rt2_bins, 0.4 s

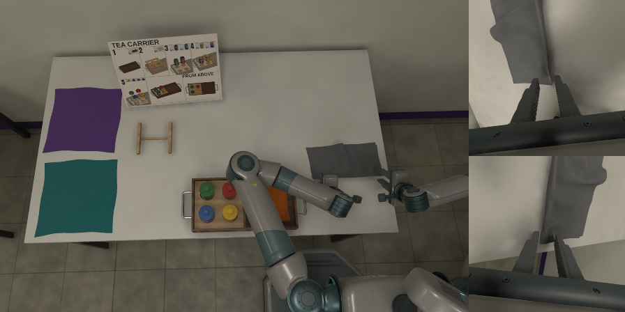R 512 -158 39, 55 3 -83, 83 4 55, 31. L 501 92 39, 55 2 -83, -83 -3 -55, 30. Base. Camera 141 436 1417, 32 0 -95, -1 -100 0

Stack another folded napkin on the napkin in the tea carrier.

0 110 127 157 126 173 128 194 111 128 158 127 174 127 196 128 128 128
